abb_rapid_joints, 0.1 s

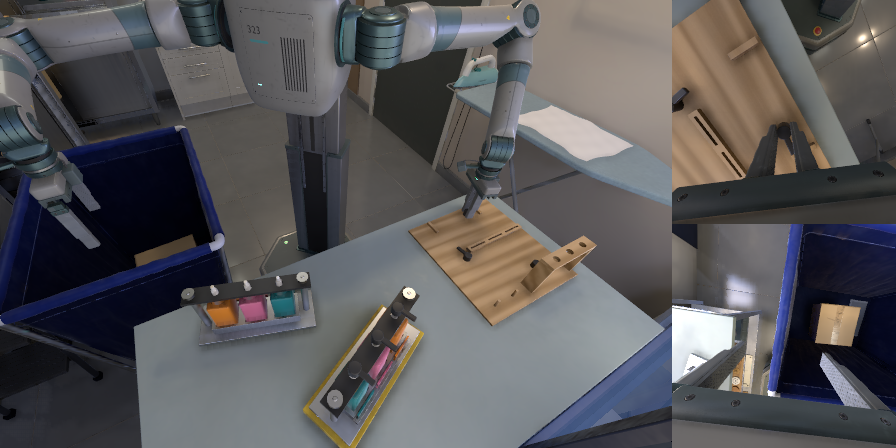R joints 85 57 -94 108 -95 83 -84, 565 -339 230, 0 0 -100, -70 -71 0, 128. L joints 87 134 -141 118 60 -45 -71, 7 606 35, 0 0 -100, -92 -40 0, 22. Torso joints 862. Base. Camera 865 381 789, -64 -20 -74, -30 95 1
T_ROB_R: MoveAbsJ [84.7,56.9,-93.6,107.9,-95.3,83.4,-83.8], vmax, fine, tool0;
T_ROB_R: g_MoveTo 128.0;
T_ROB_L: MoveAbsJ [87.5,134.4,-140.6,118.4,60.2,-44.8,-70.6], vmax, fine, tool0;
T_ROB_L: g_MoveTo 22.2;
Set_torso [862.2];
Set_base [0.0,0.0,0.0];

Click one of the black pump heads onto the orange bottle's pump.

T_ROB_R: MoveAbsJ [84.8,56.9,-93.5,107.9,-95.1,83.5,-83.8], vmax, fine, tool0;
T_ROB_L: MoveAbsJ [86.3,133.1,-133.2,124.3,61.8,-51.7,-62.6], vmax, fine, tool0;
T_ROB_L: g_MoveTo 12.4;
Set_torso [860.4];
Set_base [0.1,0.0,0.0];
